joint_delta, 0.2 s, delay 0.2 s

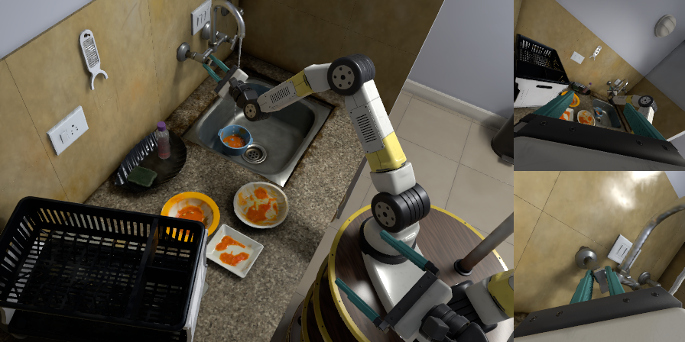R joints 74 39 23 100 7 -61 114, 471 -849 1103, 41 -91 6, -68 -26 68, 28. L joints 6 -21 -13 121 64 83 104, 394 75 1367, 33 -91 -24, -82 -40 41, 110. Camera 751 332 2072, -25 -56 -79, -95 28 10

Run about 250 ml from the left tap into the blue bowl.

R461528435488465425377472 L500499500500500500500500
